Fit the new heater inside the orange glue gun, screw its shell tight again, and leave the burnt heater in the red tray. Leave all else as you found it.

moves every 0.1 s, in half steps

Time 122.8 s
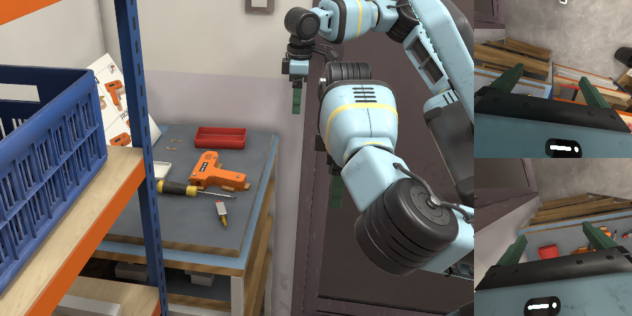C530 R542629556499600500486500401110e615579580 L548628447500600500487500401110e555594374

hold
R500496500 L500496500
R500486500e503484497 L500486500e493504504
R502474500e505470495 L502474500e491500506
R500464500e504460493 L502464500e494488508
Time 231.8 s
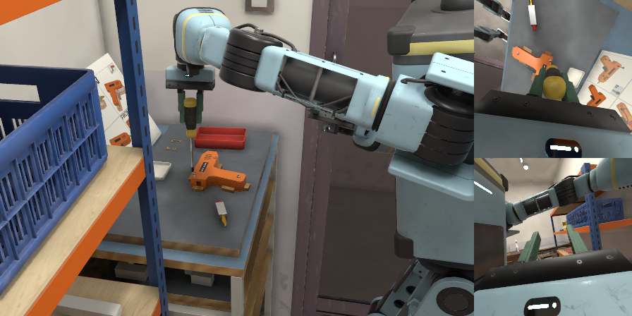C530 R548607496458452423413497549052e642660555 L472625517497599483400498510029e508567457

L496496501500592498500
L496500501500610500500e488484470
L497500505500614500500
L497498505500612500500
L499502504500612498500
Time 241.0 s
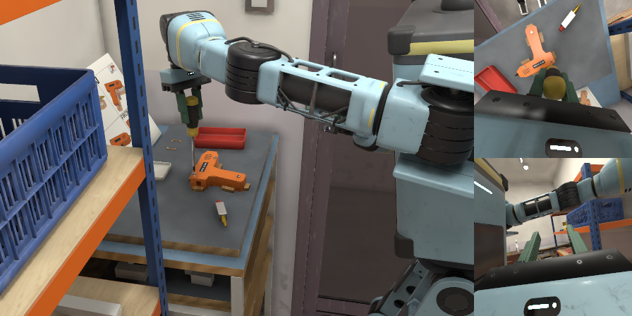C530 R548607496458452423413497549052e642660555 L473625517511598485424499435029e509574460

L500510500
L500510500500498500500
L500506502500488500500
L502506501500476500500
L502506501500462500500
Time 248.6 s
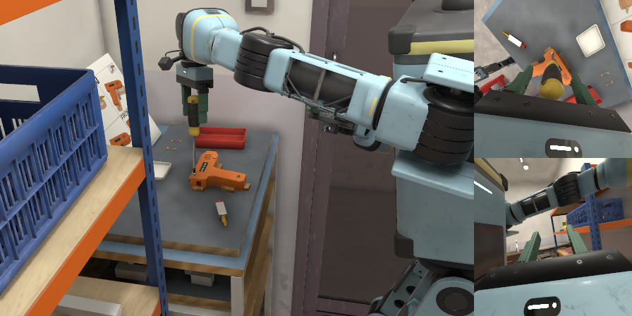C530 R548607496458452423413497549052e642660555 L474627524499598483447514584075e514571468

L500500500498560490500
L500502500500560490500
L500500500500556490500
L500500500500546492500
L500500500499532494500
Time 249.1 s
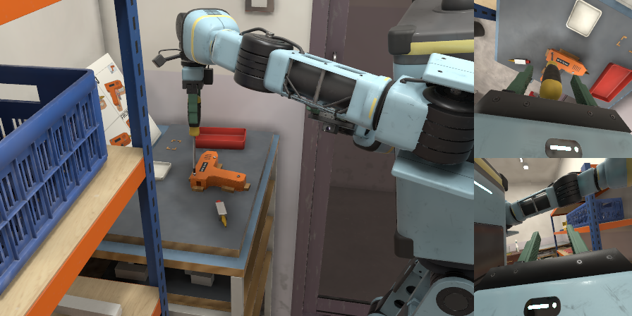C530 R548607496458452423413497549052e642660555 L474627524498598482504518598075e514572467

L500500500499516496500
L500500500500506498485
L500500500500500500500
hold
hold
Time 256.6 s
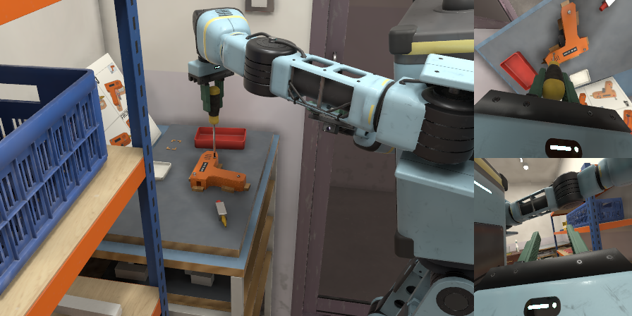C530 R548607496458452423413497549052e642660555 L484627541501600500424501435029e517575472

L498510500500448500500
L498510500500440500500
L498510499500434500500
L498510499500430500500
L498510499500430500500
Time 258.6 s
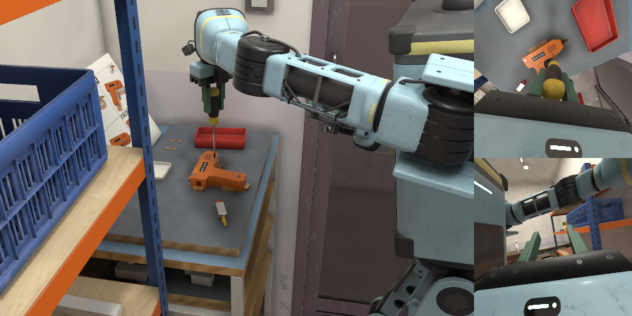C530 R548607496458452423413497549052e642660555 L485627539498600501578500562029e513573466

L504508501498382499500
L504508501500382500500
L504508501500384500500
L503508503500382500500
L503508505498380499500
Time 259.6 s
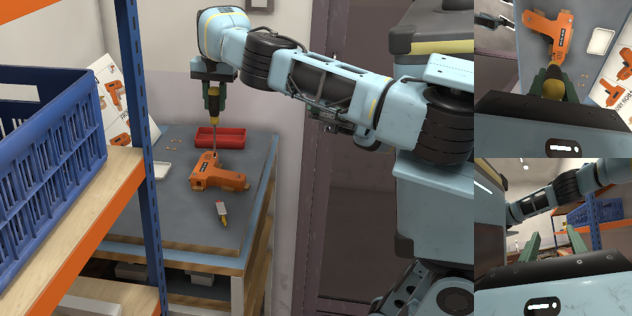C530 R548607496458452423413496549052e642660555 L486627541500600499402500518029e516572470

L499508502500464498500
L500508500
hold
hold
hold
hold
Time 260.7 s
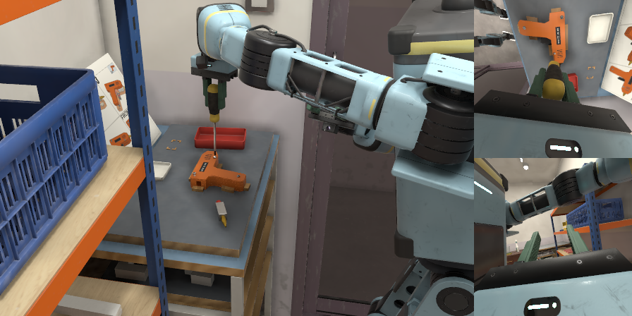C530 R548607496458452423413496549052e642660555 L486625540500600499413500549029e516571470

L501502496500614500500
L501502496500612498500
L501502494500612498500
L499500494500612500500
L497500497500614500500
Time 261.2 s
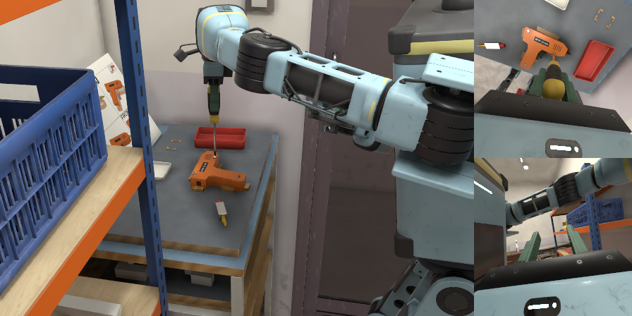C530 R548607496458452423413496549052e642660555 L486626539499600500501500600029e513572467

L495500497500614500500
L495500497500614500500
R500500500 L495500497500614498500
L496500499500614498500
L496500501500610500500
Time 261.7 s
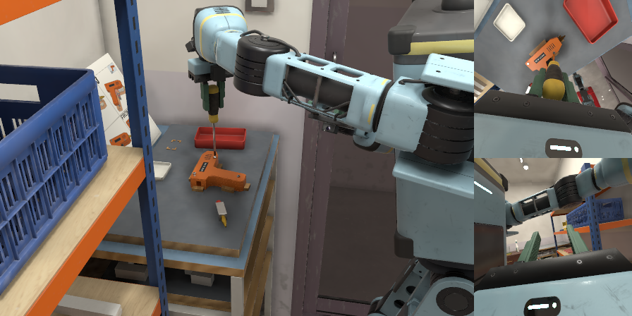C530 R548607496458452423413497549052e642660555 L485625538500600501593500536029e513572466

L494502501500610500500
L495502503500610500500
L497500503500608498500
L499500504500608498500
L499500504500608500500
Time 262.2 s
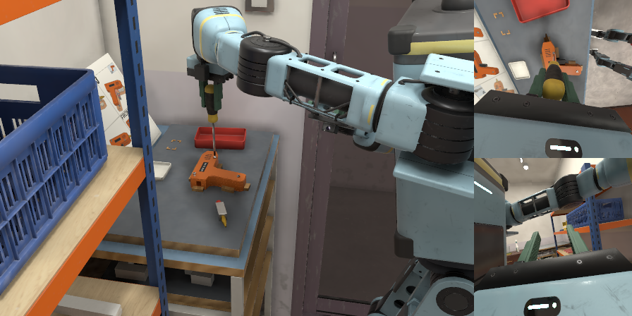C530 R548607496458452423413496549052e642660555 L484626539501600501579500439029e514573468

L499500504500608500500
L499500504500608498500
L501500506500610498500
L501500506500612500500
L501504504500584500500
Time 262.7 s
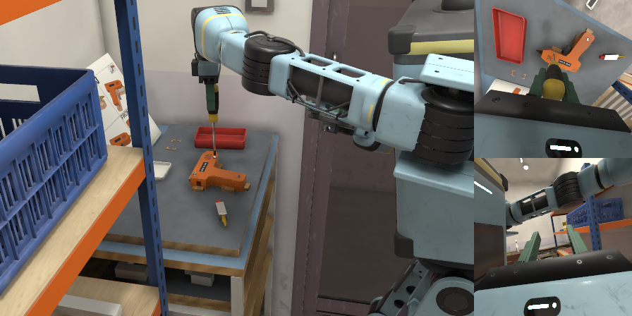C530 R548607496458452423413497549052e642660555 L484626540501600500497500400029e516574471

L500512500500536500500
L500512498500478500500
L497506497500424500500
L499504496500396500500
L499504494500390500500
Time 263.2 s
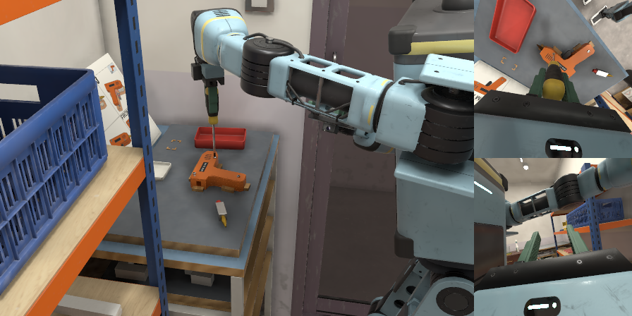C530 R548607496458452423413496549052e642660555 L484627540501600501529500404029e516575470

L501504494500390500500
L501504496500390500500
L503504495498390500500
L503504495498390500500
L503504495498390500500
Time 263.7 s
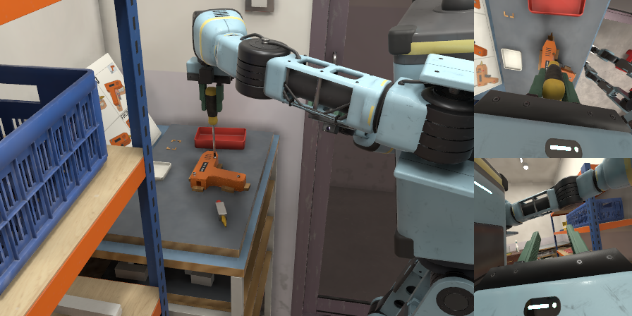C530 R548607496458452423413497549052e642660555 L484627539500600501599500486029e513574467

L505504497500390500500
L505504497500390500500
L506504499498390500500e500492500
L506504501498388500500
L506504501498386500500
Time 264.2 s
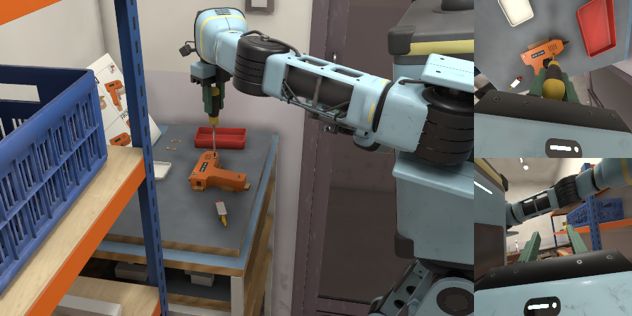C530 R548607496458452423413497549052e642660555 L485627539499600501561500579029e512573466

L504504501500386500500
L505504503500386500500
L503504503498384500500
L501504504500384498500
L501504504500384500500
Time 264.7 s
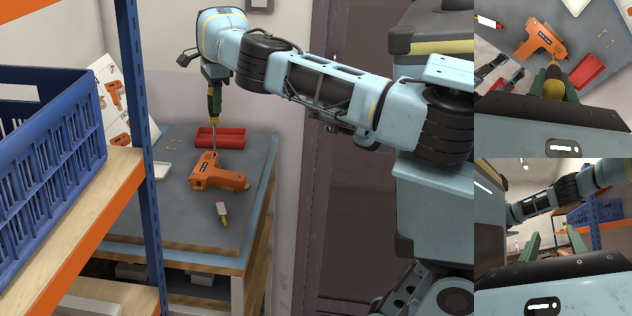C530 R548607496458452423413497549052e642660555 L486627540499600500459500591029e514572468

L501504504498384500500
L499504504500384500500
L499504504500384500500
L499504504500396500500
L499504502500436500500
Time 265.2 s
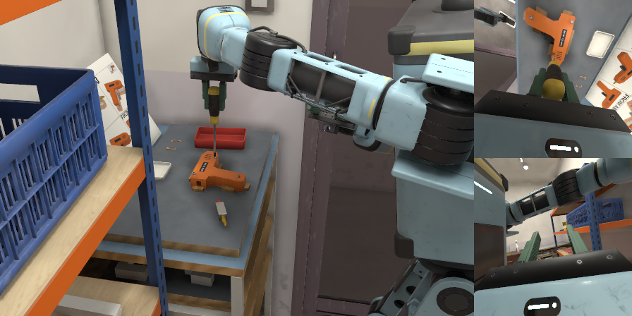C530 R548607496458452423413497549052e642660555 L486627541499600499401500514029e516572470

hold
hold
L500502500
L500496500500506498500
L502490500500518498500
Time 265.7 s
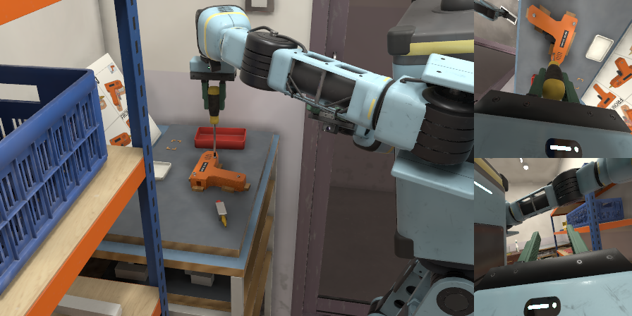C530 R548607496458452423413497549052e642660555 L486627541500600499401500514029e516572471

L503490497500556500500
L503494495500594500500
L501498496500610498500
L501500496500614498500
L501502496500614500500
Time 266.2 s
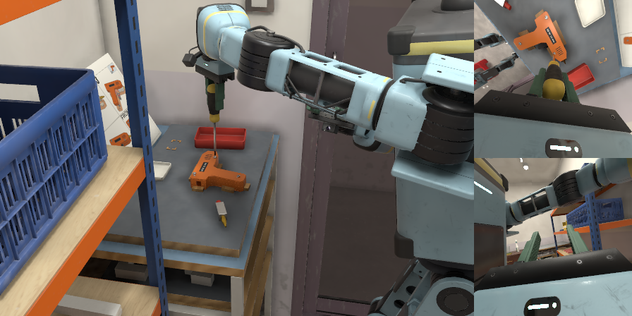C530 R548607496458452423413496549052e642660555 L486625540499600499450500587029e515571469

L501502496500614500500
L499500494500614500500
L497500495500614500500
L495500497500612498500
L495500497500612498500
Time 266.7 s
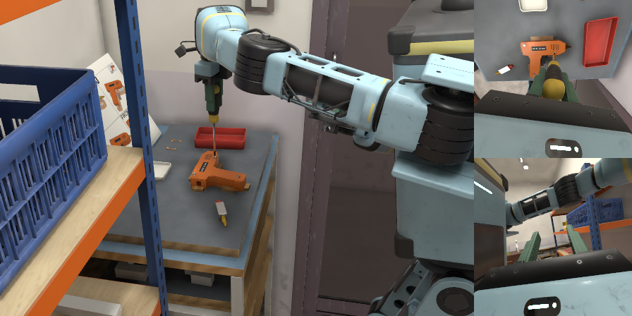C530 R548607496458452423413497549052e642660555 L485625539499600500553500585029e513572467

L496500499500614500500
L496500499500614500500
L496500499500612498500
L496500501500608498500
L495500503500608500500
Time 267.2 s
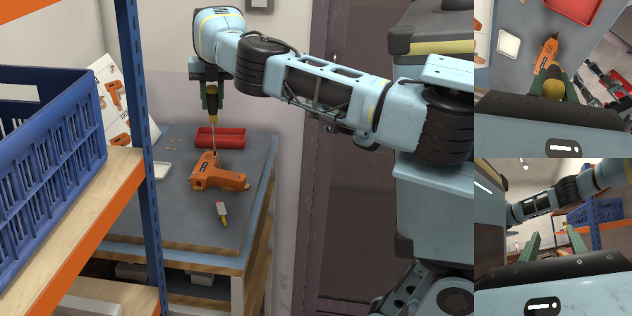C530 R548607496458452423413497549052e642660555 L484626539500600501600500496029e513573467

L495500503500610500500
L497500505500608498500
L499500504500608498500
L501500504500610500500
L499500504500608500500
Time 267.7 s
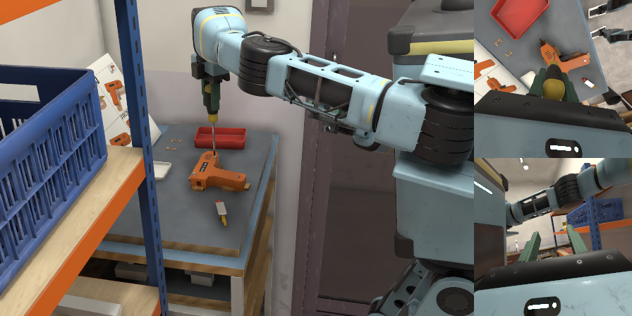C530 R548607496458452423413497549052e642660555 L484625540501600501548500412029e515574469

L499500506500610498500
L501500506500612498500
L503504503500582500500
L500512500500536500500
L500512498500478500500
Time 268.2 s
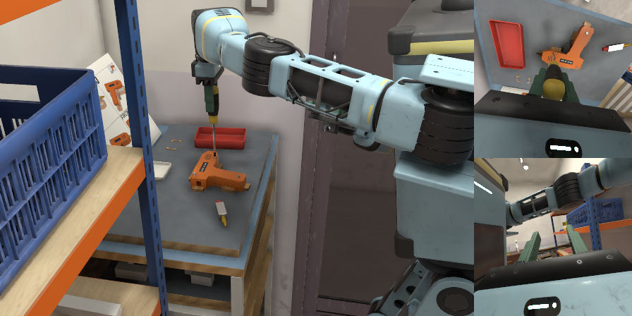C530 R548607496458452423413496549052e642660555 L484627540501600500484500401029e516575471

L499506496500424500500
L499504496500396500500
L499504494500390500500
L501504496500388500500
L501504496500388502500
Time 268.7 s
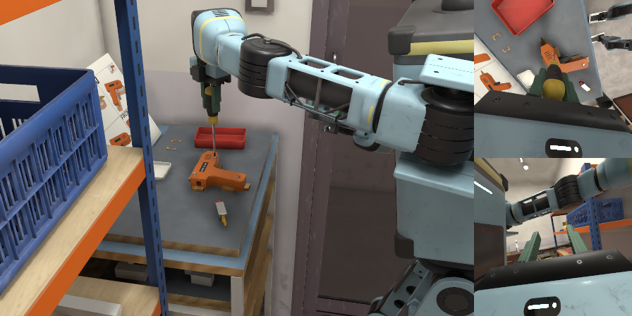C530 R548607496458452423413497549052e642660555 L484627539501600501572500431029e514575469

L501504496500390502500
L501504496500388500500
L503504497500388500500
L503504497499388502500
L503504497498388500500
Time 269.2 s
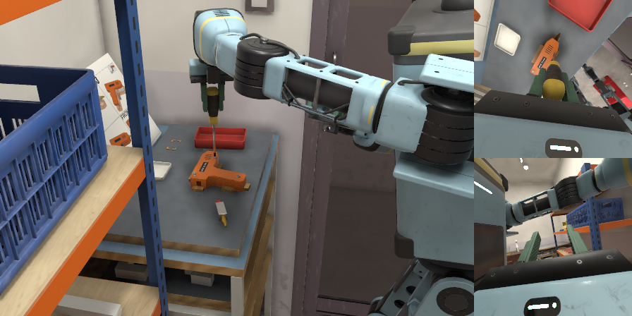C530 R548607496458452423413497549052e642660555 L485627539500600501596500527029e513574466

L503504497500390500500
L504504499500388500500e501492498
L504504501498386500500
L505504503498384500500
L505504503498384500500
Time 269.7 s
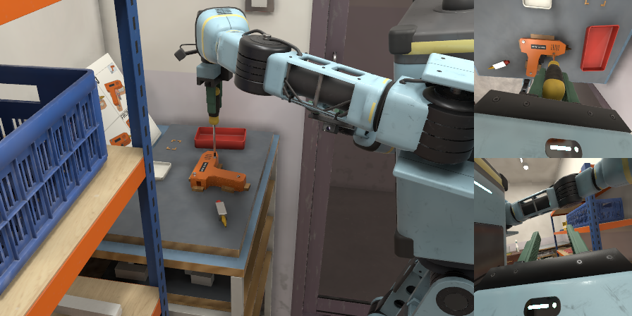C530 R548607496458452423413497549052e642660555 L486627539499600501523500597029e513572467

L503504503498386500500
L503504503500386500500
L501504504500384500500
L499504504500384500500
L499504504498384500500
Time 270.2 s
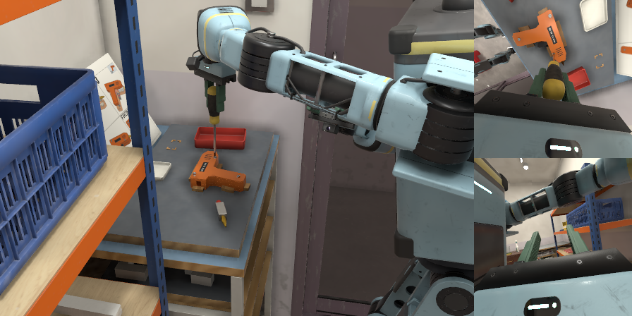C530 R548607496458452423413497549052e642660555 L486627540499600500424500566029e515572469

L499504504498384500500
L499504502500394500500
L498504500500438500500
L500504500500478498500
L500504500
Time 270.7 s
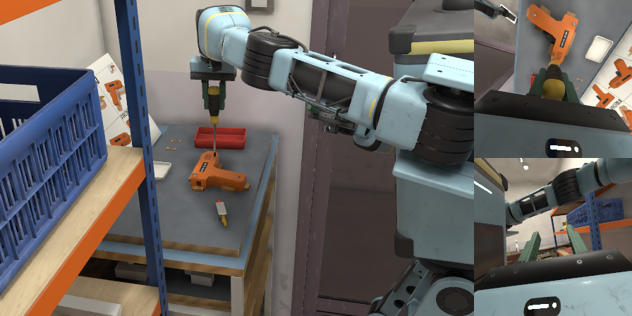C530 R548607496458452423413497549052e642660555 L486627541500600499400500510029e517572471

hold
hold
L502496500502508500500
L502490500502520500500
L501490498502556500500
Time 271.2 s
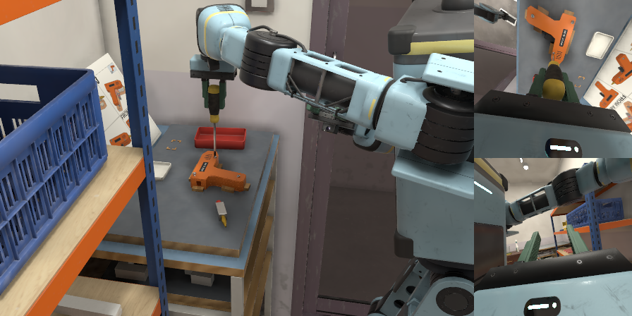C530 R548607496458452423413497549052e642660555 L486626541500600500401500517029e516571470

L503494497500594500500
L503500495500610498500
L503500495500612498500
L501500494500612500500
L499500494500612500500
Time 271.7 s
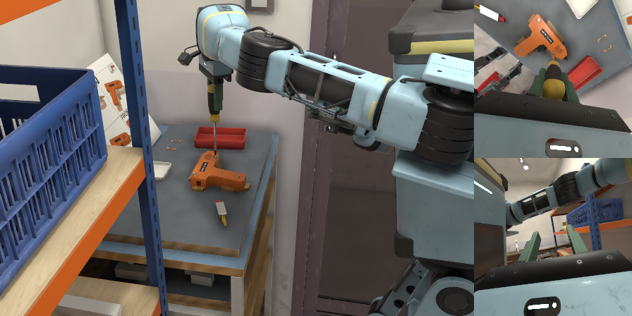C530 R548607496458452423413496549052e642660555 L486625540500600500460500592029e514571468

L499500494500612498500
L499500496500614498500
L497500497500614500500
L495500497500612500500
L495500497500614498500
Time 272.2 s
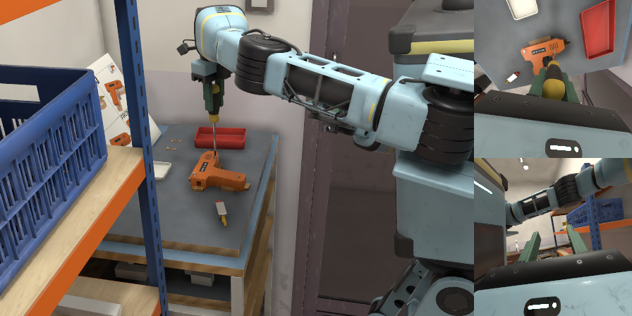C530 R548607496458452423413496549052e642660555 L485625538500600500570500572029e513572467

L496500499500614498500
L494500501500612500500
L494500501500612500500
L496500501500612498500
L497500503500610498500
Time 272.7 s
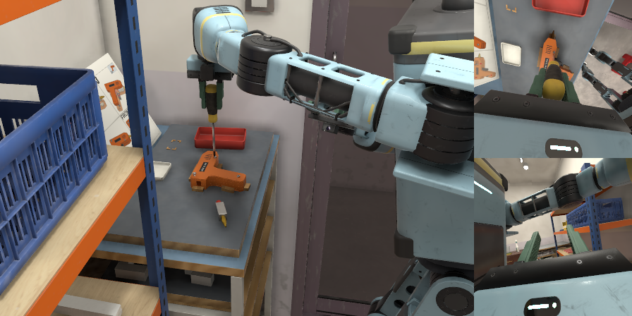C530 R548607496458452423413497549052e642660555 L484625539500600499596500474029e514573468

L497500505500610500500
L497500505500612500500
L497500505500614498500
L499500506500614498500
L501500506500614500500
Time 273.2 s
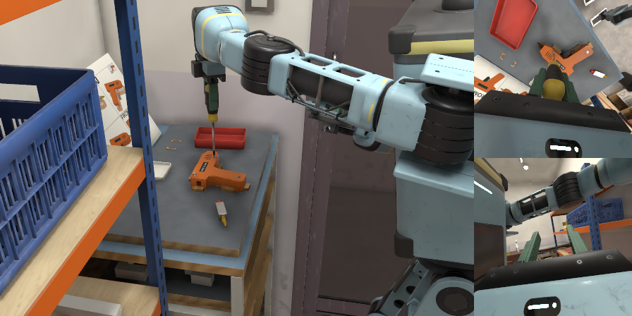C530 R548607496458452423413497549052e642660555 L484625540500600500534500406029e516574470

L501500504500610500500
L500506502500570498500
L500514502500520498500
L500512498500460500500
L499510496500412502500
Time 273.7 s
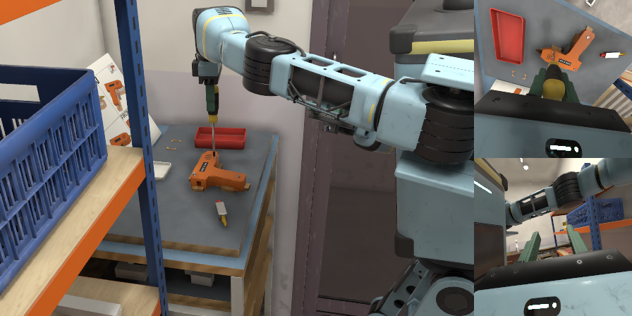C530 R548607496458452423413496549052e642659555 L484626540500600500504500400029e517574471

L499510494500390500500
L499510494500384500500
L501510494500384500500
L502510493498388500500
L502510493498390499500
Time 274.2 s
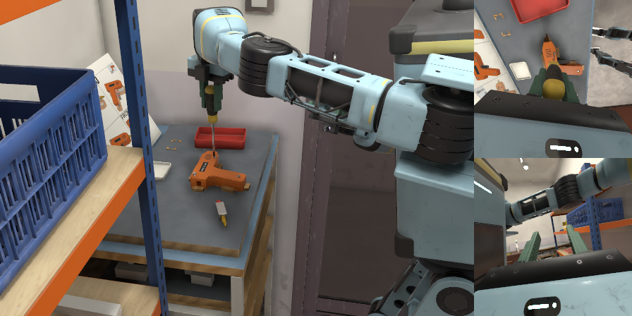C530 R548607496458452423413497549052e642660555 L484626539500600501589501454029e514574469

L505510495498388499500
L505510495498388499500
L507510496500388498500
L508510498500388500500
L508510500500390498500
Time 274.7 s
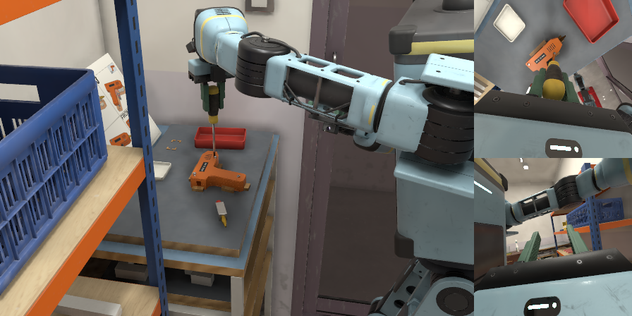C530 R548607496458452423413497549052e642660555 L485626538499600500585500553029e513573467

L506510501500388498500
L505510503500384498500
L505510505500384500500
L505510505500382500500
L503510505500382500500
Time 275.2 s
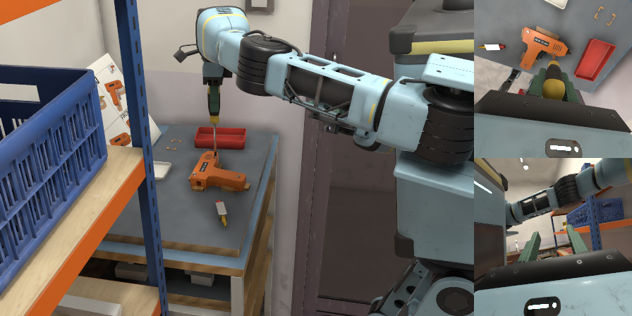C530 R548607496458452423413496549052e642660555 L486626539500600500493500600029e514573467

L501510506502384500500e503496503
L499510506500384500500e503496505
L498510507500382502500e504500507
L498510507500382502500
L495510505500382502500
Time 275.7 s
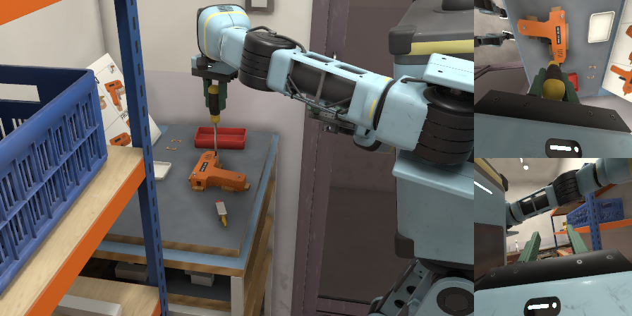C530 R548607496458452423413496549052e642660555 L486626541500600500408500540029e515572469

L495510503500410502500
L496510501500456502500
hold
hold
L500500500500504500500
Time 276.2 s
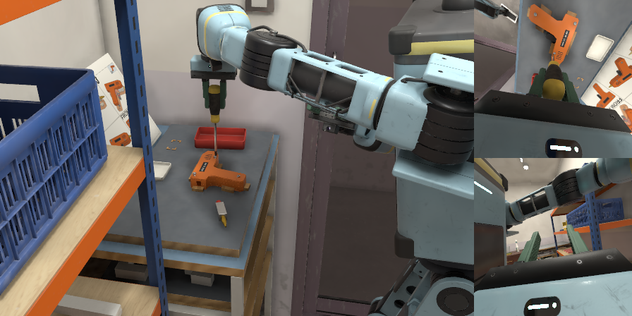C530 R548607496458452423413496549052e642660555 L486626541500600500401500512029e516572470

L502490500500516500500
L505488497500554500500
L505494497500590500500
L503500495500606500500
L501500496500612500500
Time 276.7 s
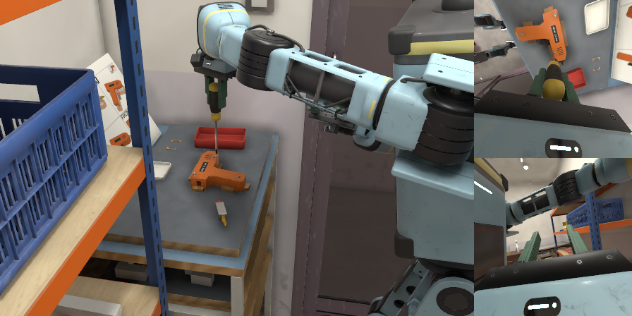C530 R548607496458452423413496549052e642660555 L487624540500600500432499573029e515571468

L501500494500612498500
L501500494500610498500
L499498496500612500500
L499498496500612500500
L497498497500610500500
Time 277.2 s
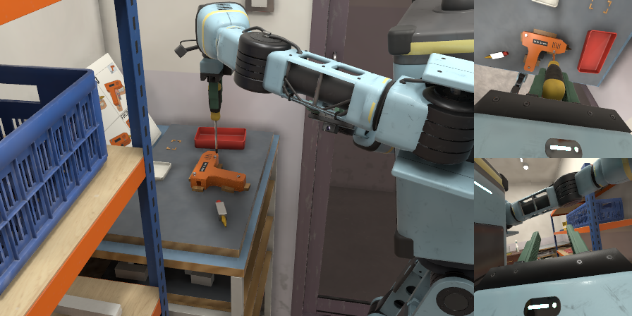C530 R548607496458452423413496549052e642660555 L487624539500600500530500595029e513571467

L495498497500610498500
L495496497500612498500
L495496497500612500500
L494496499500610500500
L494496501500610500500
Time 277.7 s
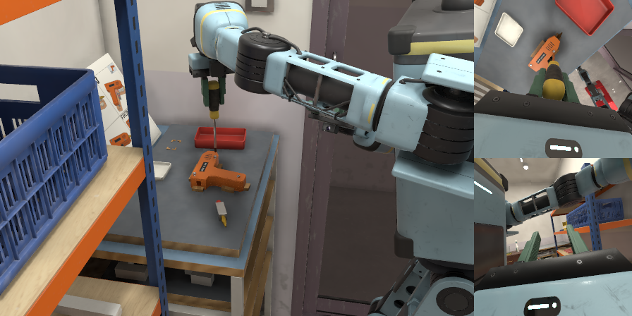C530 R548607496458452423413496549052e642660555 L485623538500600500595500531029e513571467

L497496503500612498500
L497496503500610498500
L497496505500612500500
L497496505500612500500
L499496504500612500500
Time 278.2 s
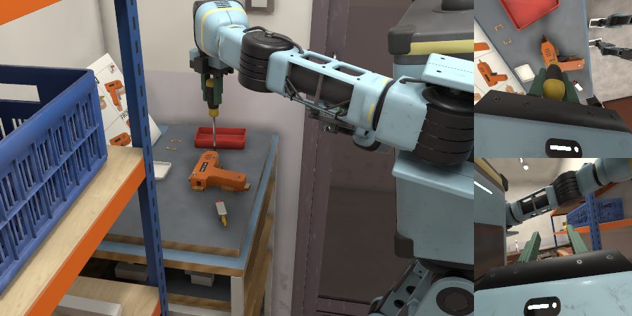C530 R548607496458452423413496549052e642660555 L484621539500600500566500425029e515571469

L499498504500612498500
L499498504500612498500
L501500506500612500500
L503500505500612500500
L505500503500610500500
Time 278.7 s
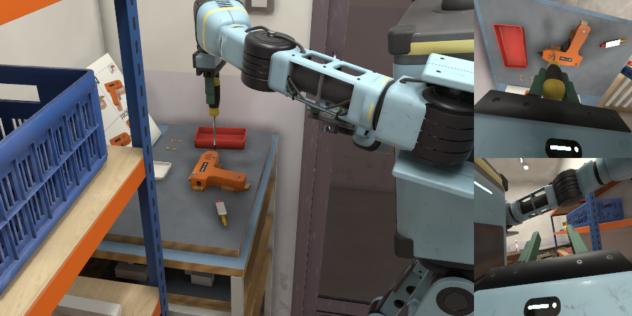C530 R548607496458452423413497549052e642660555 L485621541500600500467500406029e516572471

L505500503500610498500
L502500501500604498500
L502500501500564500500
hold
L500500500500504500500
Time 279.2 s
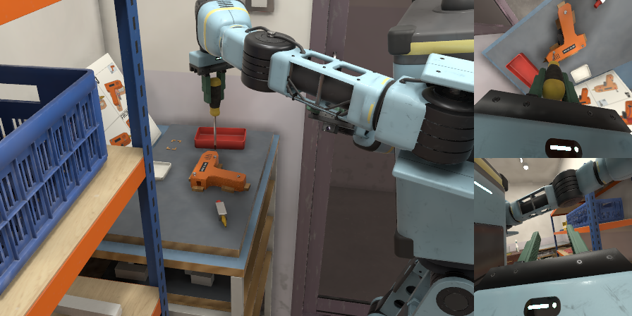C530 R548607496458452423413497549052e642660555 L485621541500600500419500441029e516572471

hold
hold
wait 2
L500510500
L500518500
L498520500498500500500
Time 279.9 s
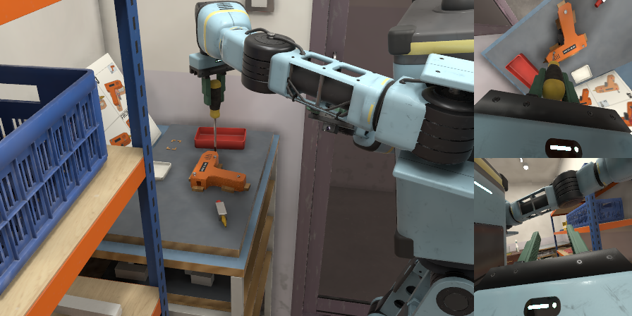C530 R548607496458452423413497549052e642660555 L485623541500600500419500441029e516573471

L498516500
L500514500
L500510500
L500510500
L500510500500498500500
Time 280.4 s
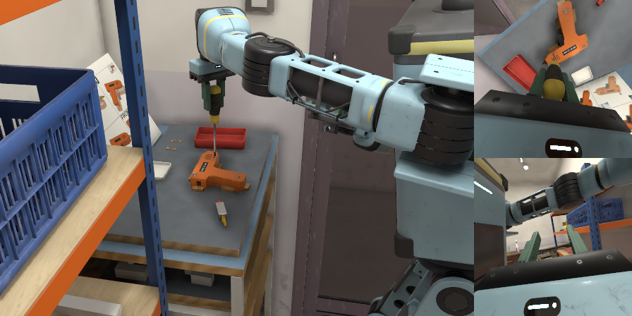C530 R548607496458452423413497549052e642660555 L485627541500600499419499441029e516575471

L500510500500488498500
L498510500500476498500
L498510500500462500500
L498510499500450500500
L498510499500440500500
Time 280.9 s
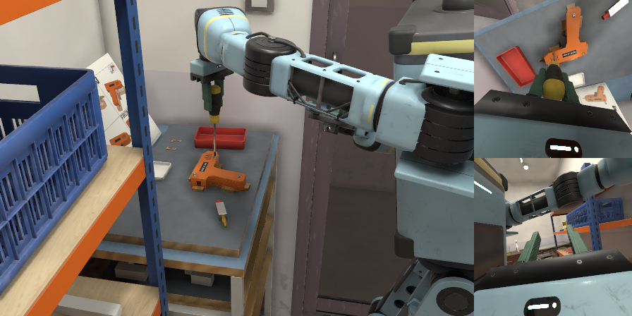C530 R548607496458452423413497549052e642660555 L485627541500600499438499421029e517575472

L498510499500434500500
L498510499500430500500
L497510497500430500500
L497510497500430500500
L497510497500430500500
